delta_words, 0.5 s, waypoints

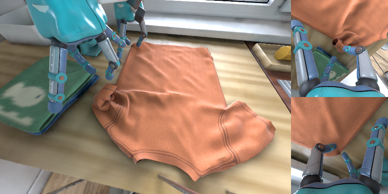R -43 196 362, 3 100 3, -93 2 37, 22, tips 0 -18 123, 94 0 110, 0 17 123, -97 0 108. L -93 146 160, 1 100 -2, 92 -2 -40, 27, tips 0 21 123, 95 0 110, 0 -20 123, -96 0 109. Base. Head 0 56. Camera 240, 0 83 56, 100 0 0

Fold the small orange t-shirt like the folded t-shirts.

R left 8 down 29 near 1 tipaway 0 open 11t500494500i502500498m500506500r501500500 L right 1 down 64 away 7 cw 1 tipleft 1 open 16t500508500i502500498m500491500r500500500 B500500500
